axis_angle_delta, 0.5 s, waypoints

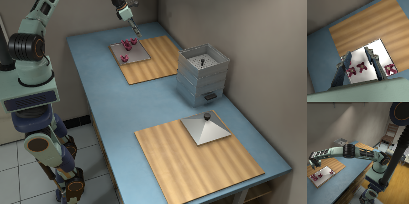R 630 401 985, 45 -8 -89, -19 -98 0, 52. Base. Camera 118 -1148 1822, 28 71 -65, 93 -37 0

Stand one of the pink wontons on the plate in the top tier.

position: -2.1 7.8 -4.6; rotation: 0.08 0.09 -0.99 4.5
base: 0.0 0.0 0.0
